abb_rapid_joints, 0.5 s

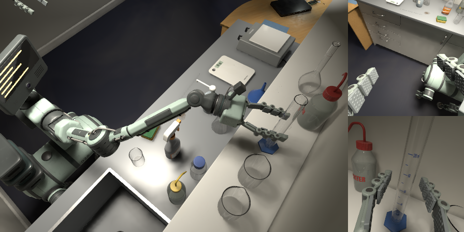R joints -8 121 13 44 -123 45 47, 437 -942 450, 32 -94 -10, -95 -32 0, 61. L joints -4 108 44 89 -27 90 -23, 432 313 333, 27 -75 -61, -83 -50 25, 116. Torso joints 292. Camera 25 -925 1010, 39 36 -85, 62 -78 -4
T_ROB_R: MoveAbsJ [-7.5,121.0,12.5,43.7,-123.1,45.1,47.2], vmax, fine, tool0;
T_ROB_R: g_MoveTo 61.3;
T_ROB_L: MoveAbsJ [-4.4,108.0,43.7,89.0,-27.0,90.5,-22.9], vmax, fine, tool0;
T_ROB_L: g_MoveTo 116.0;
Set_torso [291.8];

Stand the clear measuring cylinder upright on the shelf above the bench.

T_ROB_R: MoveAbsJ [16.4,121.2,4.2,71.3,-131.8,63.5,53.7], vmax, fine, tool0;
T_ROB_R: g_MoveTo 75.4;
